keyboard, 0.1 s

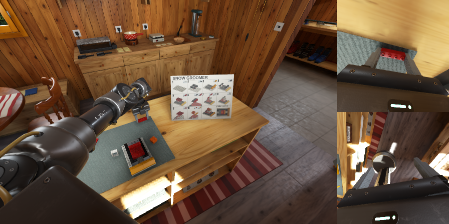R 462 309 135, 0 100 0, 88 0 -47, 110. L -178 664 669, 0 100 0, 87 0 48, 63. Base. Head 28 42. Camera 690, 0 67 74, 100 0 0

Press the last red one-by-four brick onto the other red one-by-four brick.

L> x10
